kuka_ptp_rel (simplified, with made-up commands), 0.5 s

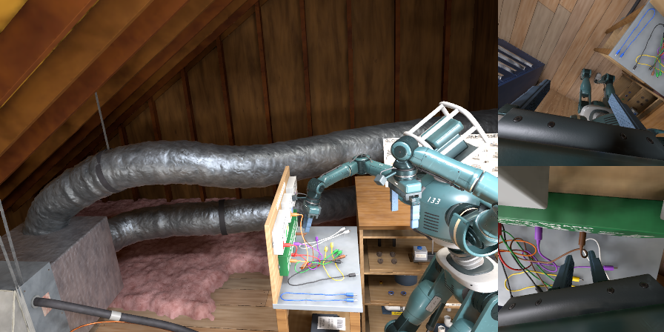R joints 90 76 -94 105 80 -72 32, 476 -394 111, 29 0 -96, -2 -100 -1, 28. L joints 160 48 -118 98 -43 111 -132, 331 250 448, 0 0 -100, 0 -100 0, 110. Torso joints 377. Base. Camera 886 1316 1038, -10 -94 -32, -98 14 -11

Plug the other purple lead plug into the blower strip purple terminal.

R: PTP_REL {A1 1.18, A2 -0.44, A3 1.19, A4 -0.86, A5 8.03, A6 -11.18, A7 -19.47}
